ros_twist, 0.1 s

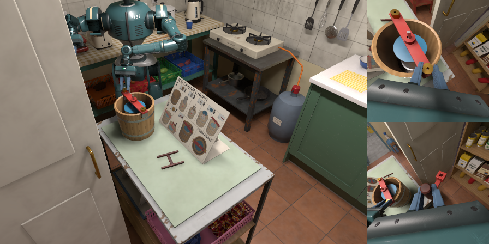R 484 -271 1230, 77 0 -64, 0 -100 0, 21. L 530 -16 1058, 68 -11 -73, -15 -99 1, 25. Base. Camera 1769 207 1835, -76 6 -64, 9 100 0

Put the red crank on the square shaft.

right_twist: {linear: {x: 0.000, y: 0.000, z: 0.000}, angular: {x: 0.00, y: 0.00, z: 0.00}}
right_gripper: {position: 0.001}
left_twist: {linear: {x: 0.003, y: 0.002, z: -0.014}, angular: {x: 0.00, y: 0.00, z: -0.26}}
left_gripper: {position: 0.000}
cmd_vel: {linear: {x: 0.000, y: 0.000}, angular: {z: 0.00}}
